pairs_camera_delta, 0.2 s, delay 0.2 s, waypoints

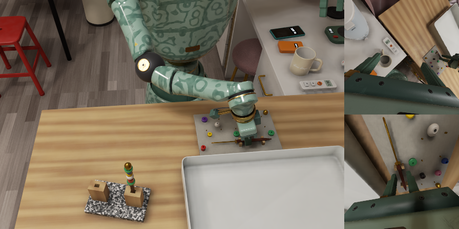R 239 74 1023, 25 60 76, -8 -77 64, 26. L 527 -345 1057, 10 90 42, -74 35 -57, 110. Base. Camera 874, 0 -64 -77

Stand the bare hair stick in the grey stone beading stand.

R: position x=+0 y=+7 z=+9 rotation rx=-0.3 ry=-0.1 rz=+0.2 | L: position x=+0 y=+0 z=+0 | base forward=+0 left=+0 turn_left=+0.0
